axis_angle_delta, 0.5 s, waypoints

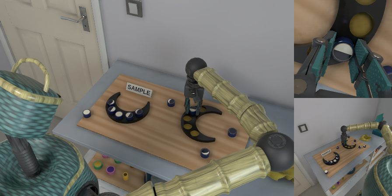R 743 -226 46, 1 0 -100, -19 98 0, 35. Camera -243 -537 1090, 63 35 -69, 45 -89 -4

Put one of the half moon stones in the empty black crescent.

position: -0.1 0.0 -0.4; rotation: -0.60 -0.14 -0.78 0.5; gripper: 6.0
